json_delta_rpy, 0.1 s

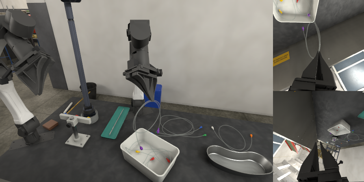R 281 -144 374, 65 39 -65, -76 38 -52, 11. L 410 201 342, 64 -20 -74, 72 48 50, 1. Camera 777 -7 602, -81 33 -49, 38 92 0

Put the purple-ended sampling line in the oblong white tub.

{"left": {"position": {"x": 0.0, "y": -2.1, "z": -0.8}, "rotation": {"roll": 0.0, "pitch": 0.1, "yaw": -0.3}, "grip": 0.00}}
